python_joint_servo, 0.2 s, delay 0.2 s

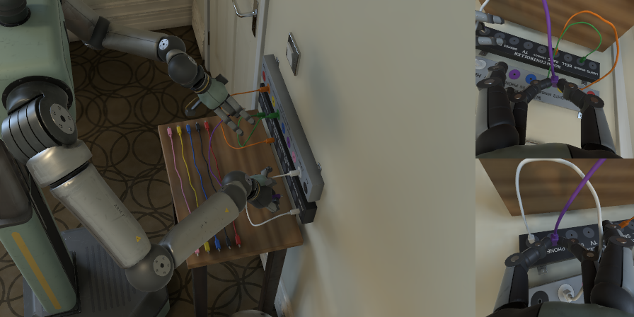R joints 31 42 -58 92 -27 -36 -4, 604 -170 138, 55 24 -80, -16 97 18, 6, tips 0 -13 144, 23 77 145, 0 10 146, -23 77 145. L joints 18 23 -40 115 -36 -80 3, 546 68 262, 62 -7 -78, -12 98 -18, 6, tips 0 12 144, 23 -80 145, 0 -11 146, -23 -78 145. Torso joints 915. Base. Camera 241 -971 1551, 17 55 -82, 97 -24 4
right.servo_j([0.535, 0.735, -1.018, 1.613, -0.477, -0.630, -0.077])
right.gripper.move(0.006)
right.move_thumb(0.000, -0.013, 0.144)
right.move_index(0.023, 0.077, 0.145)
right.move_middle(0.000, 0.010, 0.146)
right.move_ring(-0.023, 0.077, 0.145)
left.servo_j([0.311, 0.407, -0.695, 2.012, -0.634, -1.394, 0.051])
left.gripper.move(0.006)
left.move_thumb(0.000, 0.012, 0.144)
left.move_index(0.023, -0.080, 0.145)
left.move_middle(0.000, -0.011, 0.146)
left.move_ring(-0.023, -0.078, 0.145)
torso.move(0.915)
base.move(0.000, 0.000, 0.000)

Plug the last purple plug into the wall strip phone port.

right.servo_j([0.555, 0.646, -1.049, 1.452, -0.412, -0.578, -0.152])
right.gripper.move(0.000)
right.move_thumb(0.000, 0.019, 0.124)
right.move_middle(0.000, -0.035, 0.110)
right.move_ring(-0.023, 0.076, 0.146)
left.servo_j([0.339, 0.427, -0.734, 2.002, -0.607, -1.382, 0.067])
left.gripper.move(0.000)
left.move_thumb(0.000, -0.020, 0.124)
left.move_index(0.023, -0.079, 0.145)
left.move_middle(0.000, 0.034, 0.111)
left.move_ring(-0.023, -0.079, 0.145)
